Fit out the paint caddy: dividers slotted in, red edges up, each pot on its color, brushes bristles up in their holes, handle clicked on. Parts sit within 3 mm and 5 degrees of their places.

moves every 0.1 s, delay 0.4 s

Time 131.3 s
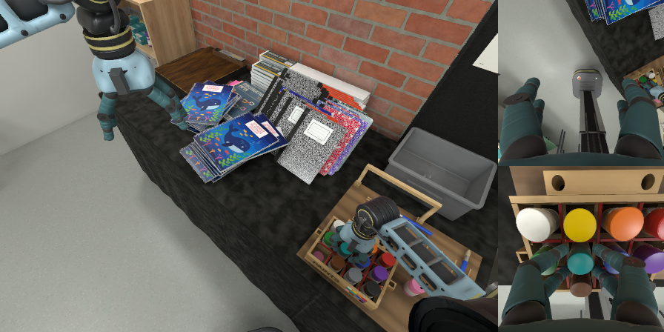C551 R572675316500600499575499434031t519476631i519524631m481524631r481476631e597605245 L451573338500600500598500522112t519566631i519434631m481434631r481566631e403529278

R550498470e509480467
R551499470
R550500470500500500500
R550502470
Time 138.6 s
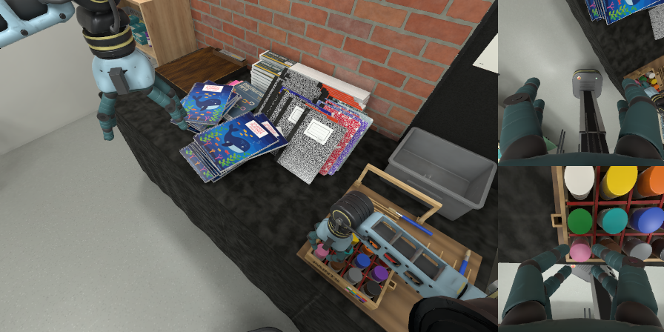C551 R554669315500600501575501434031t519477631i519523631m481523631r481477631e597605251 L451572338500600500598500522112t519566631i519434631m481434631r481566631e403529278

Rt500465500i500536500m500536500r500463500
Rt500471497i500531497m500531497r500469497
hold
Rr500491498
hold
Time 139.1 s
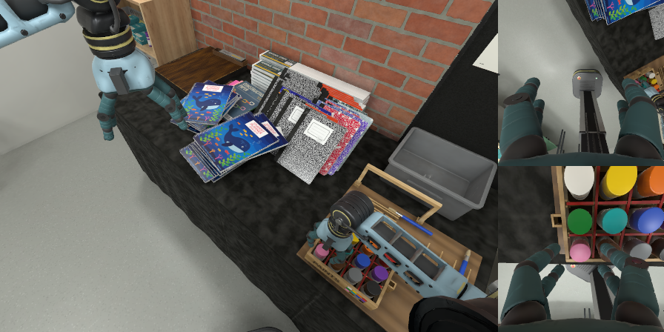C551 R554669315500600501575501434080t519450635i519547635m481547635r481453634e597605251 L451572338500600500598500522112t519566631i519434631m481434631r481566631e403529278

hold
R524499498500501500500t500512500i500488500m500489500r500512500
R548499497i500488500
R565499497t500510499i500489499m500489499r500511499e528474483
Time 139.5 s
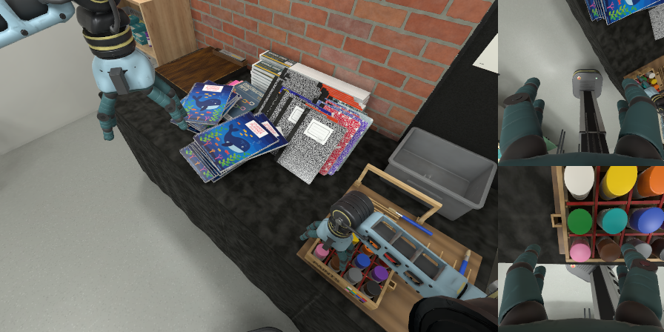C551 R554669315500600501575501434112t519434631i519565631m481565631r481434631e597605251 L451572338500600500598500522112t519566631i519434631m481434631r481566631e403529278

R568500497t500510499i500490499m500490499r500510499e524474483
R567500497t500511497i500489498m500490499r500511498e520476485
R566499497500501499500t500512491i500488492m500488493r500512492e517477487
R566499497t500517483i500485486m500487487r500514486e514480489
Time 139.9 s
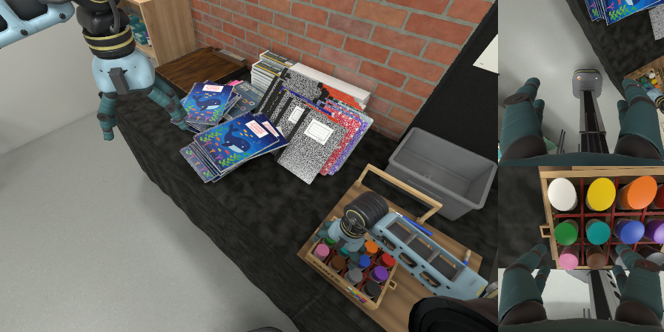C551 R567668314500600501574501433092t519446631i519554631m481555632r481445631e604600247 L451572338500600500598500522112t519566631i519434631m481434631r481566631e404529278

R567499497500501499500t500515484i500484483m500483483r500516483e511483491
R567499496t501511488i500487486m500486485r500513486e509486494
R567499496500501499500t500509493i500491490m500490489r500510490e507488498
R566500496t500509497i500492495m500492494r500509495e506491502
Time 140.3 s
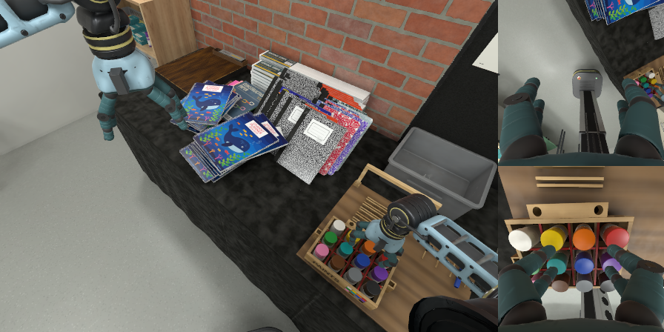C551 R591669314499600501574501433060t518463622i519539625m481541626r481460625e610591242 L450573338500600500598500522112t519566631i519434631m481434631r481566631e403529278

R562500497t500510499i500491497m500491497r500510497
R543500497t500505500i500490499m500490499r500510499
Rt500504499i500494499m500494499r500506499
Rt500501500i500498500r500502500
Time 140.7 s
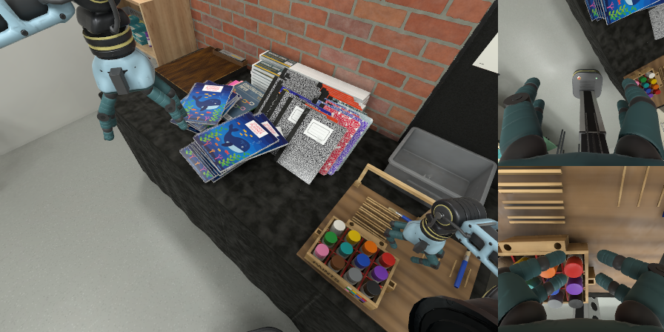C551 R615669313499600501573501432032t519478609i519525610m481526610r481475610e613587240 L450573338500600500598500522112t519566631i519434631m481434631r481566631e403529279

Rt500503499i500497498m500497498r500503498
Rt500501500i500499500m500499500r500501500
Rt500503498i500495497m500495497r500505497
R500500499t500500501i500499501m500499501r500500501
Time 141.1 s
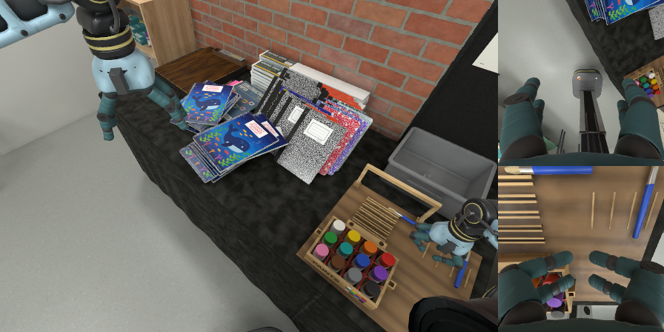C551 R626669312500600501573501432017t519484609i519517609m481517609r481483609e614585241 L450572338500600500598500522112t519566631i519434631m481434631r481566631e403529278

Rt500499501r500500501
L499501498
R499498499e500503500 L499503498e501504501
Re501505499 L499506498e501507501
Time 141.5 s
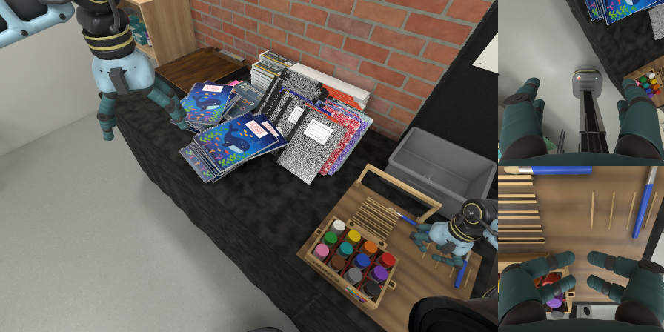C551 R626669312500600501573500432012t519486608i519514608m481514608r481486608e614585241 L450572338500600500598500522112t519566631i519434631m481434631r481566631e403529278

Re501506499 L499508499e501509501
Re502507498 L499509499e501510501
Re502508498 L499511499e501512500
Re502510498 L499514498e501515500
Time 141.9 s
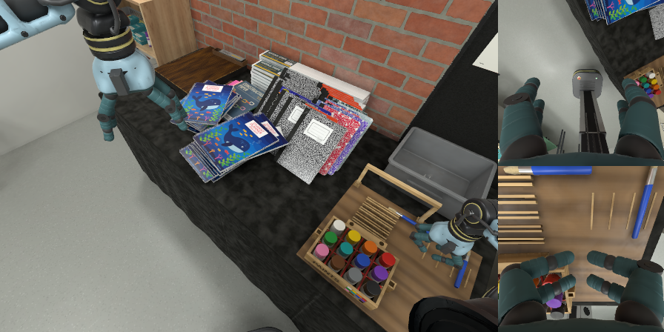C551 R626668312500600501573500432014t519485609i519515609m481515609r481485609e614585241 L450573338500600500598500522112t519566631i519434631m481434631r481566631e403529278

Re502512497 L499516498e501516500
Re502513497 L499517498e501518500
Re502515497 L499518499e501520501
Re502516497 L499520499e501522501
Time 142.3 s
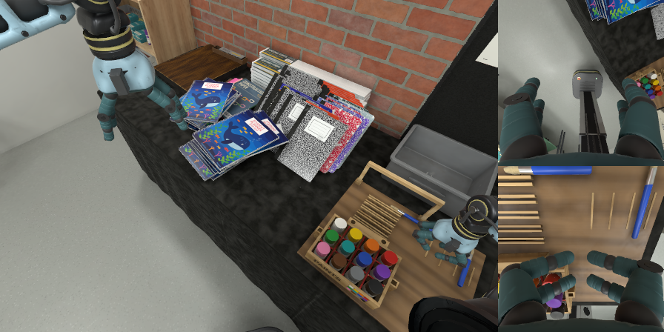C551 R626664312500600501573500432014t519485609i519515609m481515609r481485609e614584240 L450573338500600500598500522112t519566631i519434631m481434631r481566631e403529279

Re502517497 L499522499e501523501
Re502518497 L499524498e500523500
Re502518498 L499524498e500524500
Re502518498 L499525498e500524500
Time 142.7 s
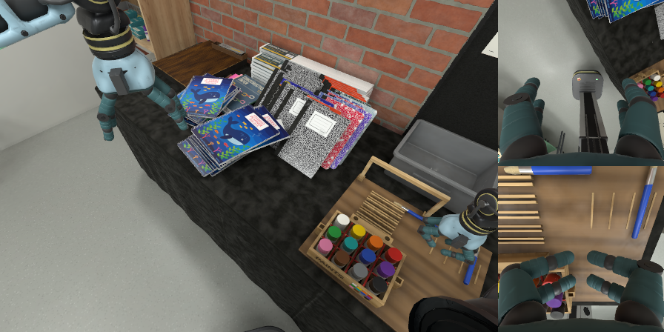C551 R626657312500600501573501432014t519485609i519515609m481515609r481485609e615582238 L450573338500600500598500522112t519566631i519434631m481434631r481566631e403529279

Re502519499 L499526499e500525501
Re502519499 L499527499e500525501
R500499499e502519499 L499525499e500525501
Re502519500 L499523498e501524500
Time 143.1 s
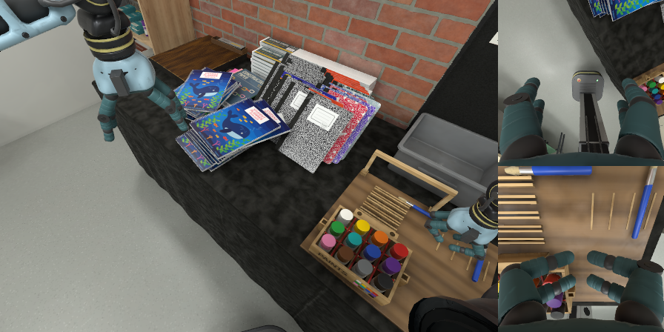C551 R626649312500600501573500432014t519485609i519515609m481515609r481485609e616580237 L450573338500600500598500522112t519566631i519434631m481434631r481566631e403529279

Re502521500 L499524498e501525500
Re502523501 L499526498e501526500
Re502524502 L500527499e501527501
Re502523502 L500525499e501527501
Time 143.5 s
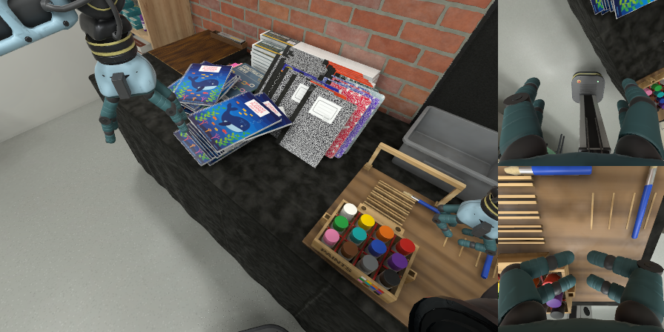C551 R627640312500600501573500432014t519485609i519515609m481515609r481485609e616579236 L450574338500600500598500522112t519566631i519434631m481434631r481566631e403530279

Re502522503 L499525499e501526501
Re502521503 L499525498e500526500
Re502521504 L499525498e500525500
Re502521504 L499523499e501524501
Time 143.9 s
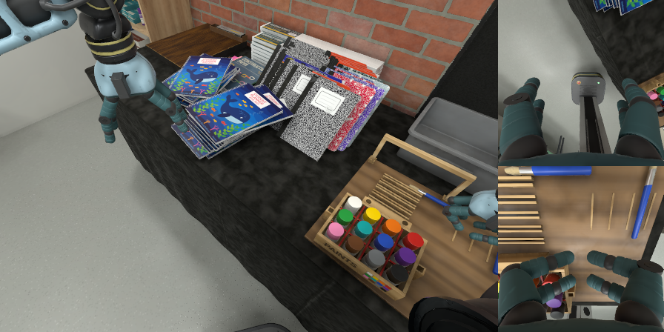C551 R626630312500600501573501432014t519485609i519515609m481515609r481485609e617578236 L450574338500600500598500522112t519566631i519434631m481434631r481566631e403530279

Re503520505 L499522499e501523501
Re503520505 L499521499e501523500
Re503521506 L499519498e502523500
Re503520506 L499517499e502522500
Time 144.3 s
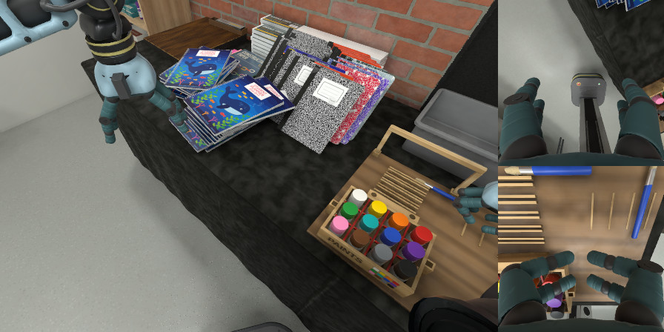C551 R626622312500600501573501432014t519485609i519515609m481515609r481485609e617577236 L450574338500600500598500522112t519566631i519434631m481434631r481566631e403530279

R499500499e502516505 L500516499e502519501
Re502512505 L500514499e501515501
Re502509504 L499512498e500512501
Re501508504 L499510498e500511500
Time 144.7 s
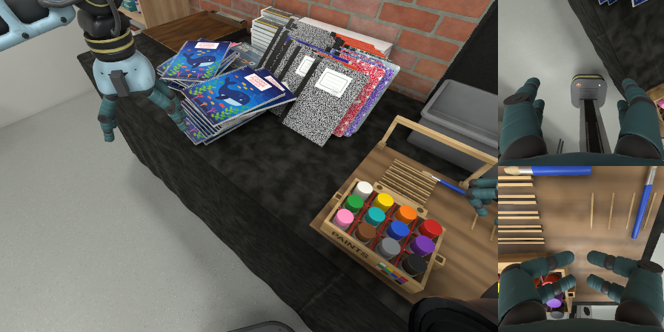C551 R627613312500600501573500432014t519485609i519515609m481515609r481485609e618575238 L450573338500600500598500522112t519566631i519434631m481434631r481566631e403529279

L499508499e500509500
L499506499e501506501
L499504499
hold
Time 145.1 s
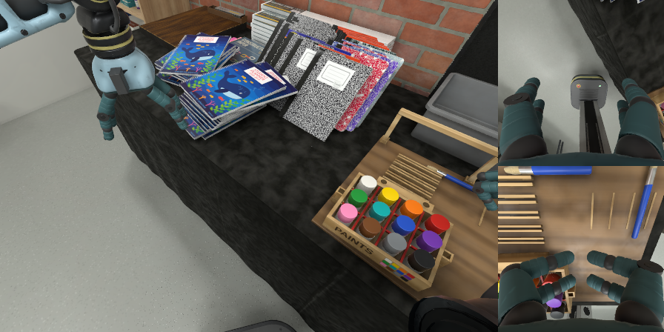C551 R626608312500600501573500432014t519485609i519515609m481515609r481485609e618575239 L450572338500600500598500522112t519566631i519434631m481434631r481566631e403529279

hold
hold
R523502498
R546505497500501500500
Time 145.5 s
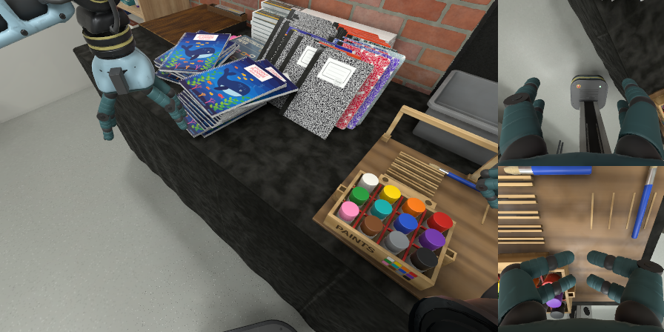C551 R626607312500600501573500432014t519485609i519515609m481515609r481485609e619574239 L450573338500600500598500522112t519566631i519434631m481434631r481566631e403529279

R562508497
R566511496
R565516496500501499500
R562522496
R552534497
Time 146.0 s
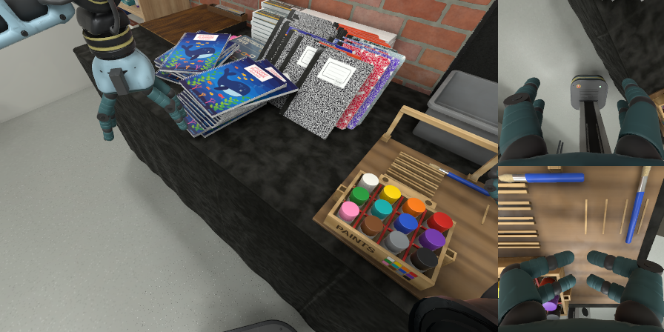C551 R636608312499600501573501432014t519485609i519515609m481515609r481485609e619573241 L450573338500600500598500522112t519566631i519434631m481434631r481566631e403529279

R540542497
R524533497
hold
R503504498
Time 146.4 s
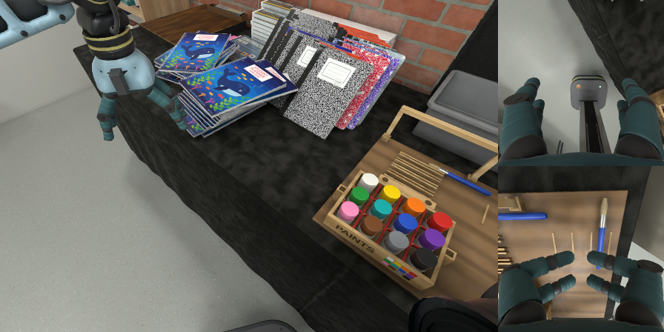C551 R659614311498600500572501431014t519485609i519515609m481515609r481485609e621569247 L450573338500600500598500522112t519566631i519434631m481434631r481566631e403529279

hold
hold
R500508499
R500515499
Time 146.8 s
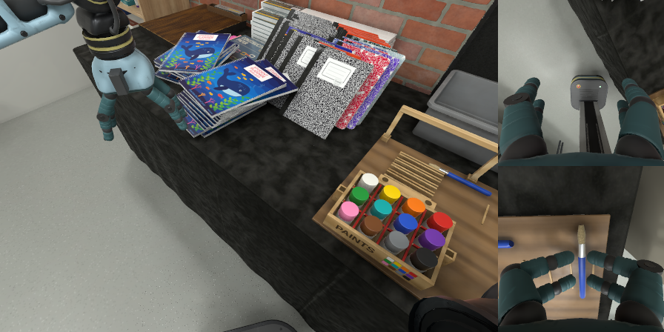C551 R667625311499600500572501431014t519485609i519515609m481515609r481485609e621569249 L450573338500600500598500522112t519566631i519434631m481434631r481566631e403529278

R500517499
R499514499
R499509499
R499506499
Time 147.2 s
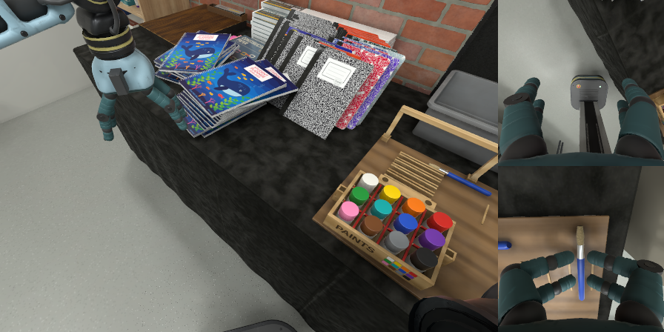C551 R667626311500600500572500431014t519485609i519515609m481515609r481485609e621569250 L450573338500600500598500522112t519566631i519434631m481434631r481566631e403529279

hold
hold
R500502499r500499501
hold
